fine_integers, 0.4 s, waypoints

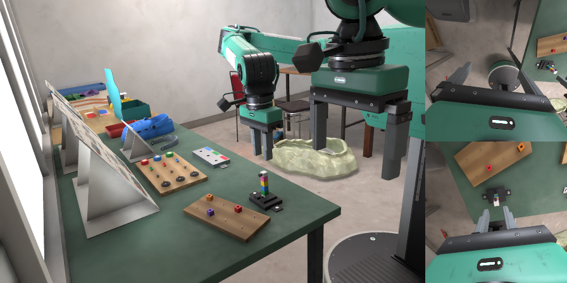R 557 -56 145, -1 0 -100, 10 -100 0, 32. L 609 258 264, 0 0 -100, 0 -100 0, 110. Camera 921 532 443, -34 -87 -35, -91 40 -11
55723,-5582,14526,-31346,-1500,104,3228,60926,25807,26402,31412,7,-38,11000

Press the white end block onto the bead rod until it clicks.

52392,-5197,18926,-31347,-1513,123,3228,60917,25833,26398,31419,6,-21,11000
